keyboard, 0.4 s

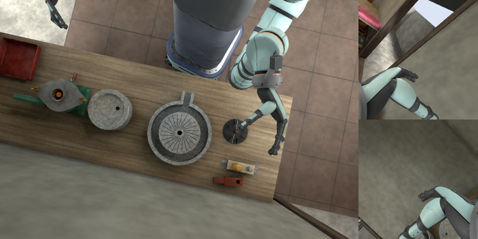R -279 684 341, 82 -6 -58, -58 0 -82, 81, tips 13 -10 103, 18 89 104, 3 90 105. L 179 574 -5, -56 -4 -82, -78 -28 55, 81, tips 13 10 103, 18 -89 104, 3 -89 105. Base. Camera 1076, 1 100 6, 100 -1 0

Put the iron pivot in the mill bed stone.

R> a4 f1 w1 L> a4 r1 w1
